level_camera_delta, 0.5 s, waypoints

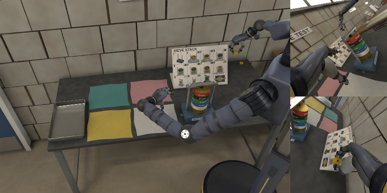R 588 1007 1486, -1 100 0, -98 0 21, 21, tips 15 26 124, 24 62 125, 7 63 125, -10 43 56, -22 42 51. L 102 1101 1119, 38 82 43, -54 57 -61, 96, tips 15 12 123, 21 -106 124, 4 -106 125, -13 -107 122, -28 -104 102. Base. Camera 1324, -2 69 72, 100 3 0

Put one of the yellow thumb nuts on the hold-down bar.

R470495480500485500486t501514496i498494498m499492496r500500500l500500500 L499501500i500500500m500500500 B500500500
